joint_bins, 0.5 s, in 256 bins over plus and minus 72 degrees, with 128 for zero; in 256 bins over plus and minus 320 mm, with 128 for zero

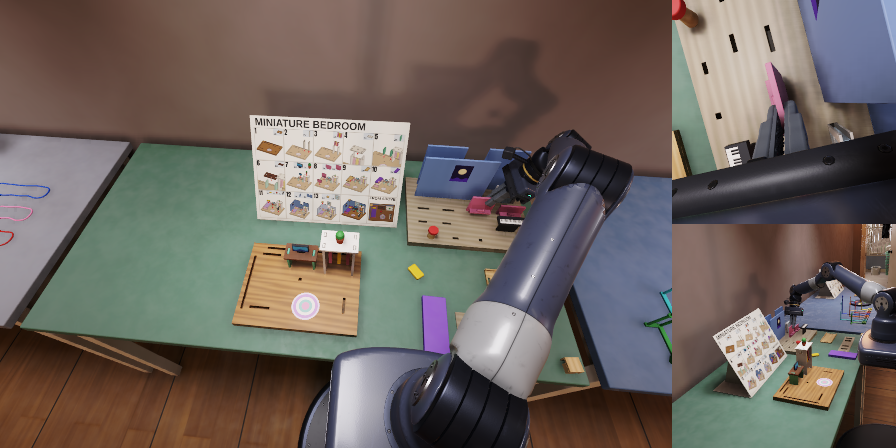R joints 30 78 33 23 83 55, 626 -227 79, 0 44 -90, 100 0 0, 5. Torso joints 573. Base. Head 5 55. Camera 14 159 787, 57 5 -82, 10 -100 0

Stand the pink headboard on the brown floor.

128 125 128 128 131 129 0 128 128 128 128 128 128
